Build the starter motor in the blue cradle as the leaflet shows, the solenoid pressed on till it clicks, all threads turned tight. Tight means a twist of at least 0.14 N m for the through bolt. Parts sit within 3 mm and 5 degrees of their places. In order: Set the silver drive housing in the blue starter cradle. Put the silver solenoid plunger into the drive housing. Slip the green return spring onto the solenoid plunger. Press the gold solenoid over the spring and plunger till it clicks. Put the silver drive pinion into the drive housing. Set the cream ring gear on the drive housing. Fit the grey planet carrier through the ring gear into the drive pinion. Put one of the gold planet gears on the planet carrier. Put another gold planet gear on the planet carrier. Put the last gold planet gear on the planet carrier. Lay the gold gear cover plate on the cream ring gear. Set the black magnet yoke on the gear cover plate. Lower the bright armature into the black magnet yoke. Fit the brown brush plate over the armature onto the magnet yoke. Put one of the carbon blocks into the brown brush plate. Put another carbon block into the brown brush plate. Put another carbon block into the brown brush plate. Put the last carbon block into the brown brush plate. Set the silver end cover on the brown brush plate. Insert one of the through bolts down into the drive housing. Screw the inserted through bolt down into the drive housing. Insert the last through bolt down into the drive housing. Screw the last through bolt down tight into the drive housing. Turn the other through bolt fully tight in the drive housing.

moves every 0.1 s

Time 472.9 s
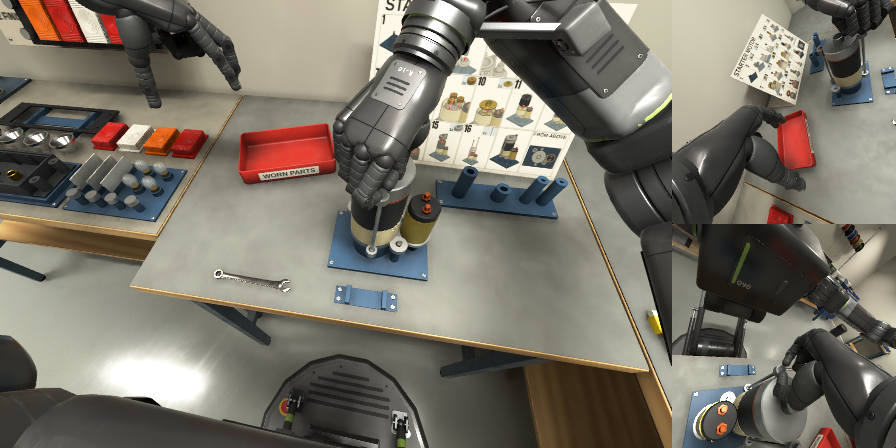C557 R510565301492599491436488424002t518534607i518558608m506544574r490540566l478539559e585556295 L448554342501600500409501458094t515508624i524399625m506398625r490459566l479461559e378546288

R500500498500506500500i501495500
R501500499500526500500t500502499i500499499
R502500500500545500500t500507497i500498497m500500497r500500498l500500498e543497478
R503500500500556500500t501511495i501495495r500500497l501500497
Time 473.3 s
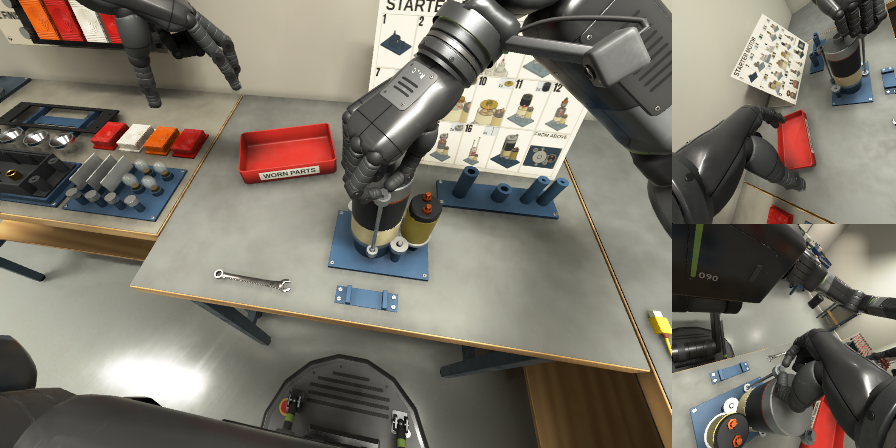C557 R510565302490599495410489457001t517534606i519556607m507544573r490540565l478539559e594555291 L448554341501600500409501458094t515508624i524399625m506398625r490459566l479461559e378546287

R502499498500558501500i501493496m500500497
R501499497501556501500t502509496m500500497r500500497l501501497e538479470
R500499497501553501500m500500497r500500497e529468473
R500499496500550501500m500500497l500500498
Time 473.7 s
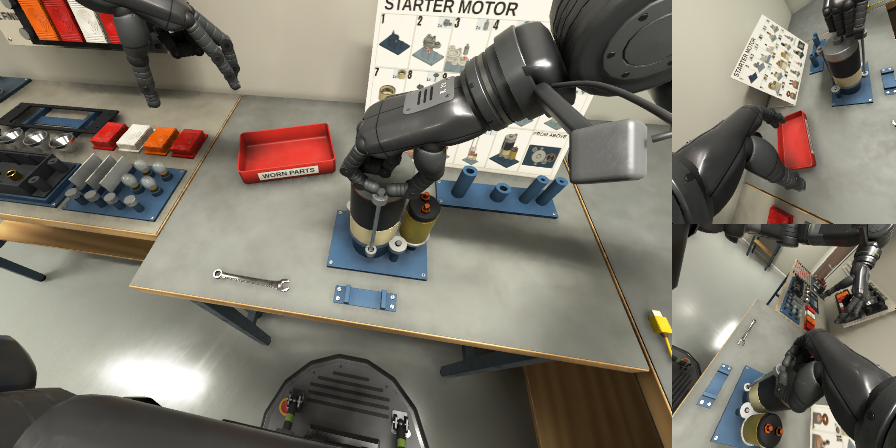C557 R510565303490599504406489532001t516534606i519556607m507544569r490540561l479540555e609547279 L448554342501600500409501458094t515508624i524399625m506398625r490459566l479461559e377546288

R499499496500548501500m500500497r500500497l500500498
R499499497500549501500
R498500497501550500500t504509495m500500497r500501497l500501498e475477518
R498499497501548500500
